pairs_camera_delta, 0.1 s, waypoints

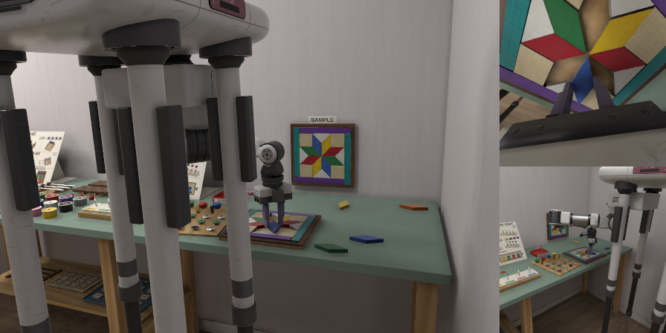R 76 176 1244, 4 98 20, 92 -12 38, 37. Base. Camera 479, -4 -98 -21

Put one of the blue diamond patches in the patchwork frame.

position x=-1 y=+7 z=+0 rotation rx=+0.2 ry=+0.5 rz=+0.0 grip=-4 | base forward=+0 left=+0 turn_left=+0.0
